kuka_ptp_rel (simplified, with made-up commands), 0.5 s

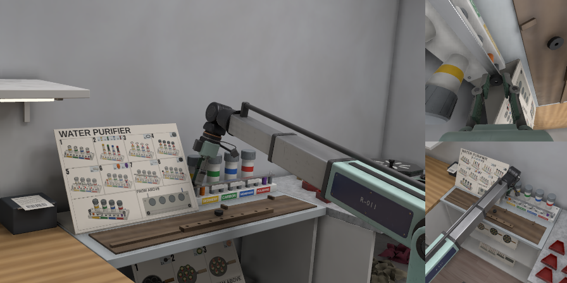R joints 7 99 198 198 15 -94 -71, 915 -49 88, 11 25 -96, -91 42 0, 27. Torso joints 546. Base. Camera -327 943 495, 75 -63 -17, -64 -77 6

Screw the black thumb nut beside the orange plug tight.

PTP_REL {A1 0.25, A2 -0.11, A3 5.2, A4 5.2, A5 0.98, A6 -2.23, A7 -8.13}
GRIP(41.8)
